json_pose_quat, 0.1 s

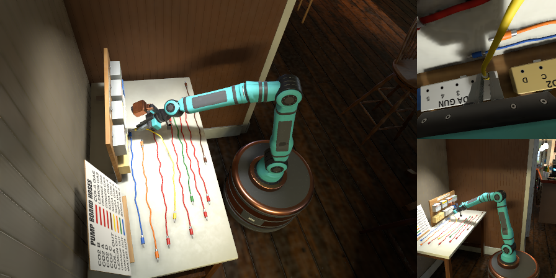R 850 -245 84, 82 -7 -57, 9 100 0, 13. Camera 908 648 1229, -28 -52 -81, -94 31 12
{"arm": {"position": [0.850, -0.245, 0.084], "rotation": [0.461, 0.041, 0.886, -0.020], "gripper": 0.013}}

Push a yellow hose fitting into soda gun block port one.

{"arm": {"position": [0.855, -0.245, 0.084], "rotation": [0.462, 0.040, 0.886, -0.020], "gripper": 0.000}}
